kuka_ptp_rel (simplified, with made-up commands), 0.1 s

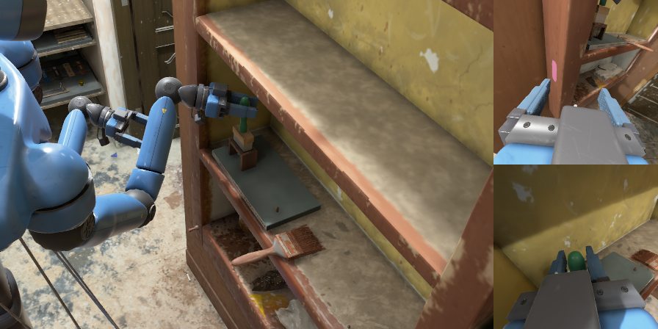R joints -47 41 89 -74 -86 48, 634 67 1376, 86 -49 -17, -49 -87 1, 39. L joints 55 -5 119 80 -102 -69, 417 327 1162, 72 -65 -24, -67 -75 0, 94. Torso joints 827. Base. Camera 54 -920 2235, 37 63 -68, 88 -47 4

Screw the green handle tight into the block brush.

R: PTP_REL {A1 1.24, A2 -2.77, A3 5.64, A4 7.08, A5 4.25, A6 -5.31}
